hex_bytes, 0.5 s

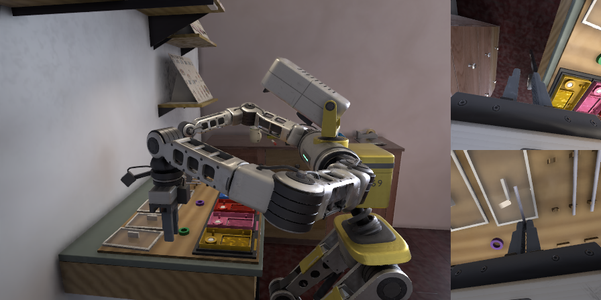R -157 402 1148, 0 100 1, 15 -1 99, 5. L -129 337 599, 0 100 0, 15 0 99, 22. Base. Camera 479, 0 24 97, 100 2 0

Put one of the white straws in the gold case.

4CF2EB766800800800EF9800800800800800800CD0800800800
